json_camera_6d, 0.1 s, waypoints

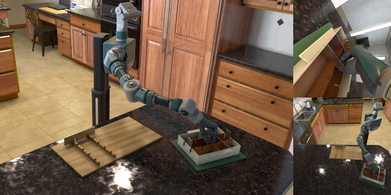R 318 224 1514, 17 98 3, 89 -17 42, 1, tips 15 37 125, 24 53 126, 6 52 126, -11 42 57, -22 41 52. Base. Camera 1804, 6 -90 -43
{"arm": {"position": [0.318, 0.224, 1.514], "rotation": [-0.419, 0.051, 0.907, 0.891, -0.168, 0.421], "gripper": 0.001, "thumb": [0.015, 0.037, 0.125], "index": [0.024, 0.053, 0.126], "middle": [0.006, 0.052, 0.126], "ring": [-0.011, 0.042, 0.057], "little": [-0.022, 0.041, 0.052]}, "base": [0.000, 0.000, 0.000]}

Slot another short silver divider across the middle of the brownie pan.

{"arm": {"position": [0.318, 0.224, 1.513], "rotation": [-0.418, 0.054, 0.907, 0.891, -0.170, 0.421], "gripper": 0.007, "thumb": [0.015, 0.033, 0.125], "index": [0.024, 0.058, 0.126], "middle": [0.006, 0.057, 0.126], "ring": [-0.010, 0.042, 0.058], "little": [-0.021, 0.041, 0.053]}, "base": [0.000, 0.000, 0.000]}
